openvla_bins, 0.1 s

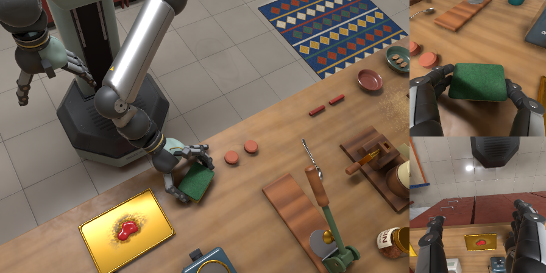R -336 -112 738, -12 46 88, 84 -43 33, 126, tips 0 -75 145, 23 74 147, 0 74 147, -23 74 147. L -27 117 874, 61 63 48, -50 77 -39, 91, tips 0 56 145, 23 -51 146, 0 -52 146, -23 -103 128. Camera 849, 12 -46 -88

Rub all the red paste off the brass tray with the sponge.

128 128 128 128 128 128 255 128 128 128 128 128 128 128 128 128 128 128 128 128 128 128 128 128 128 142 128 128 128 128 129 128 128 128 128 128 130 129
